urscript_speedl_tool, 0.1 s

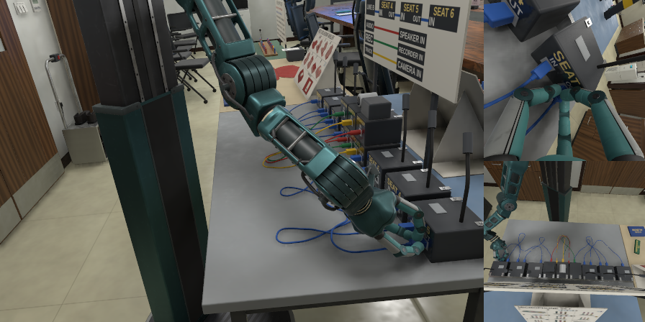R 285 467 577, 78 63 0, 31 -38 -87, 4, tips 0 -15 151, 1 1 145, -13 8 151. Base. Camera 508, -4 43 90, 99 10 0

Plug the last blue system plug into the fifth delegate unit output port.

speedl(in_tool([0.000, 0.000, 0.000, 0.00, 0.00, 0.00]), a=5)
rq_move(254)
set_thumb([0.000, -0.207, 0.112])
set_index([0.125, 0.065, 0.091])
set_middle([-0.257, 0.156, 0.182])
set_base([0.000, 0.000, 0.00])
